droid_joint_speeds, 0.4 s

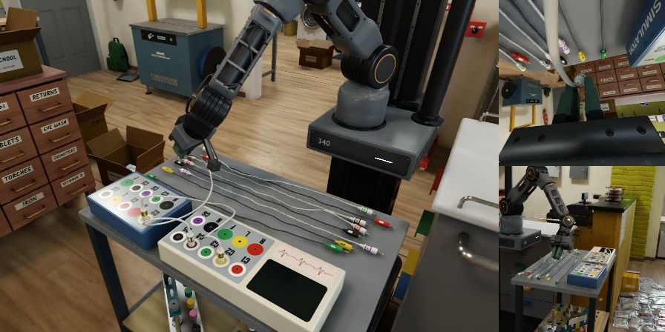R joints 24 42 99 -61 42 -62, 488 -307 945, -4 -62 -78, 100 -6 0, 11. Torso joints 558. Base. Camera 1004 283 1372, -69 -50 -53, -59 81 1

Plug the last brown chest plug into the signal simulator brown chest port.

[0.25, -0.15, -0.39, 1.38, 0.22, -1.44, 0.92, 0.000, 0.000, 0.000, 0.000]
